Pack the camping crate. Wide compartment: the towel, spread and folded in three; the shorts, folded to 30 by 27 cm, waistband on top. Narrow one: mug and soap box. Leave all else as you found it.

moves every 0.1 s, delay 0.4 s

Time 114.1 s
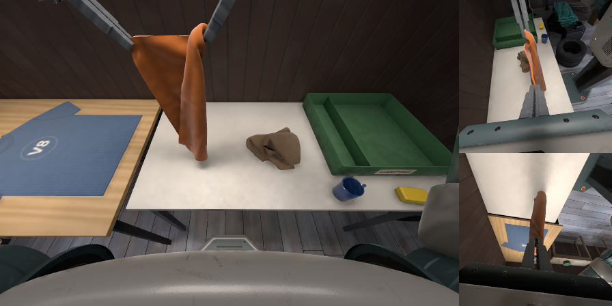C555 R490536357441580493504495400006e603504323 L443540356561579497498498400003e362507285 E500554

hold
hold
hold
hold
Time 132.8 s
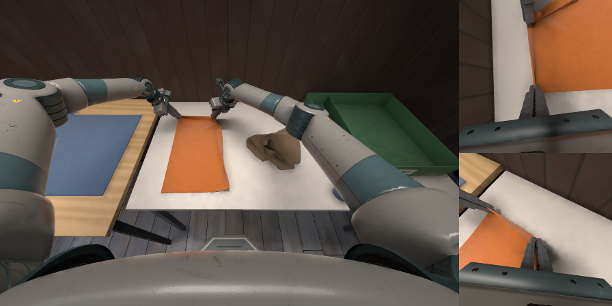C555 R479654421458585531583523550006e564584336 L430654419530590533507532406003e387558322 E500554

L501499499
hold
R501499499500500500539
R502499499500502499500
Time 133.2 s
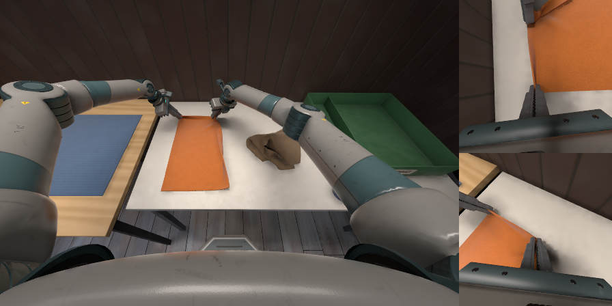C555 R479655423458585532584524549006e561585336 L430656421529590533507533406003e388561323 E500554

R503499498499503498500
R504498498498505497500
R506498499498506496500
R509498499498507496500
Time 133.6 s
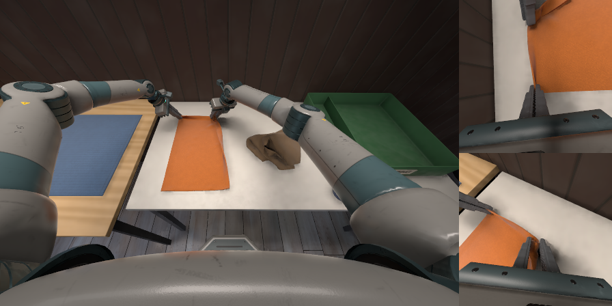C555 R479655423458585532584523549039e561585336 L430656421530589534507533406003e388561323 E500554

R512499498498508495500
R518499498498508494500
R523500498498509493500e500491502
R529500498498509493500
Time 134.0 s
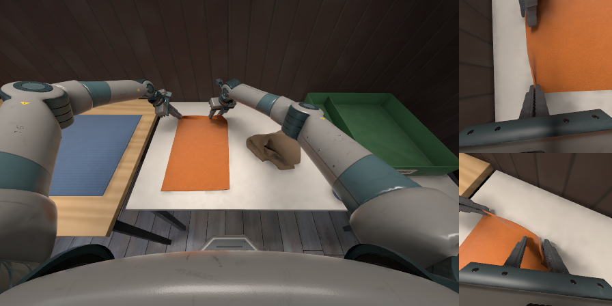C555 R480655423463587532588521543045e560583336 L430656421530589534507533406003e388561323 E500554

R532500498498509493500
R532500498498509493500
R529500498498509494500
R525499497498510496500
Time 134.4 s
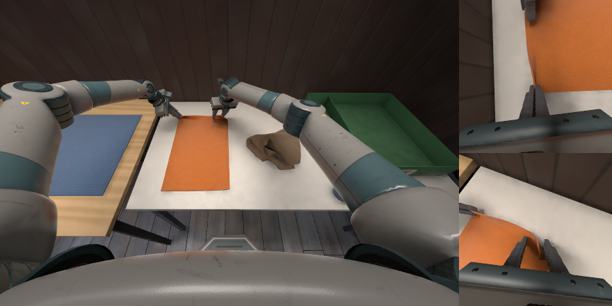C555 R486656423473590534593516534045e561581337 L430656421530589534507533406003e388561323 E500554

R521496497497510498500
R517492496497510501500
R515489496497511502500
R515485495498511502500
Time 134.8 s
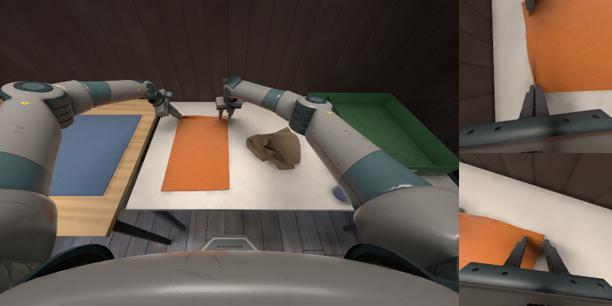C555 R496656423483593534597509523045e564579338 L430656421530589534507533406003e388561323 E500554

R514482495498511502500
R512480494498511502500
R511479494497510502500
R508479494498509502500
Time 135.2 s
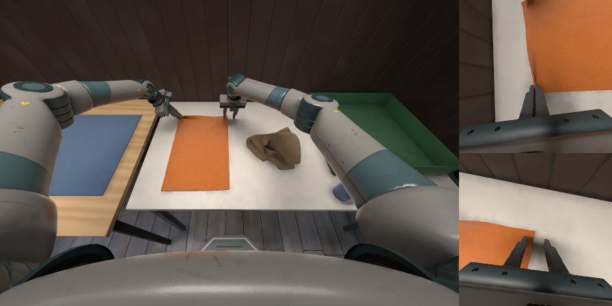C555 R502654422487594533599510510045e568578338 L430656421530589534507533406003e388561323 E500554

R507480495498508501500
R505482495498507501500e502489501
R504485495498506501500
R503489496
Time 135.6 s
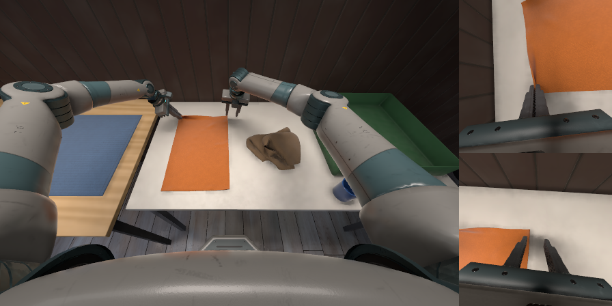C555 R506648421489594532599512498045e573575338 L430656421530589534507533406003e388561323 E500554

hold
R501497499500501500500
R501499499
hold
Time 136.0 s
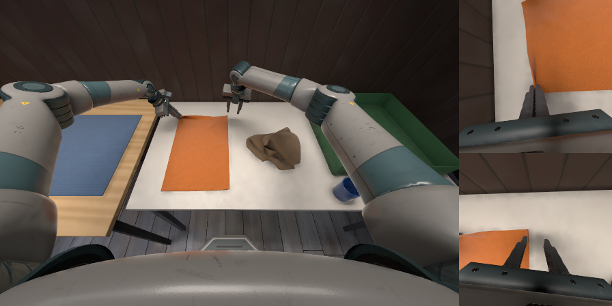C555 R507642419490595531598514488045e575571339 L430656421530589534507533406003e388561323 E500554

R501499498500500500495 L501498499500500500537
R500498498499502501500 L501498499500500501500
R499498497498504501500 L500498500
R498497496498506501500 L500498501499500502500
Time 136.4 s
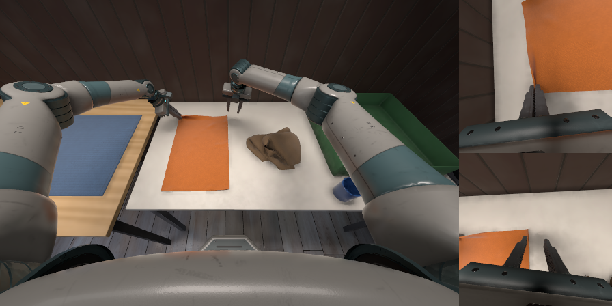C555 R508641419491595531598514487045e575570339 L430656421530589534507533406003e388561323 E500554

R498497495497507501500 L500497501498500502500
R498496495497508502500 L500497501498500502500
R498496495496509502500 L500497501498500502500
R498496495496510502500 L500497501497500502500
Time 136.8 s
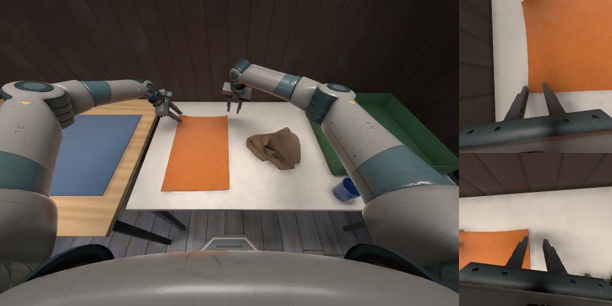C555 R507641419491595530598514484040e575570339 L430656421529590534507533406040e388561323 E500554

R497496495496511502500 L500496500497500502500
R496497494496512503500 L500496500497500503500
R495497494496513503500 L500496499497500503500
R496498494496513503500 L500495499497500503500
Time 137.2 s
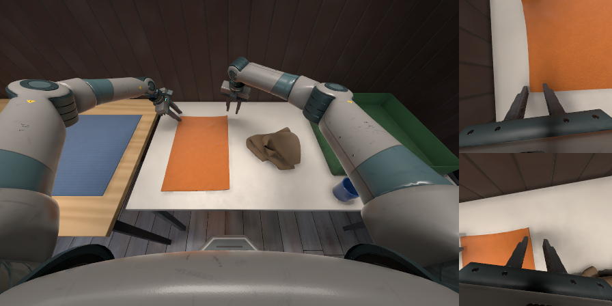C555 R506640418492596527596515476040e573570339 L429655422527591531507531405040e391560324 E500554

R497498494496513502500 L500495498497500503500
R496499494497513502500 L500495498497500504500
R496498495499514502500 L500495497497500504500
R496499495500514502500 L501494496497500504500
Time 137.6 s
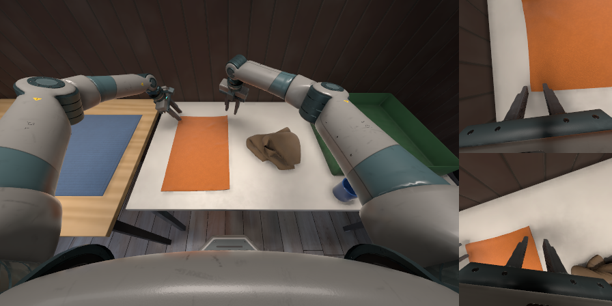C555 R505639416492597523591516462040e570569340 L429655423525593528506527404040e394560326 E500554

R497499496500514502500 L500493495497499504500
R496499496500514502500 L500492495497499504500
R496498496500514502500 L501492495497500505500
R496498495499514502500 L501492494497500505500
